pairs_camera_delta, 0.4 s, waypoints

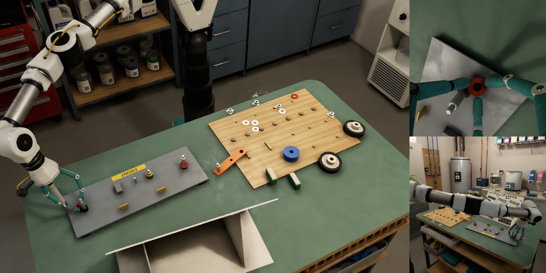R -404 215 1228, 34 69 64, -40 -52 76, 26, tips 0 -20 199, 17 9 199, -17 10 199. Base. Camera 1066, -2 -68 -73

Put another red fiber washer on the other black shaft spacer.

position x=+0 y=+0 z=+0 grip=-25 thumb thumb_x=+0 thumb_y=+7 thumb_z=+0 index index_x=-7 index_y=-3 index_z=+0 middle middle_x=+7 middle_y=-4 middle_z=+0 | base forward=+0 left=+0 turn_left=+0.0
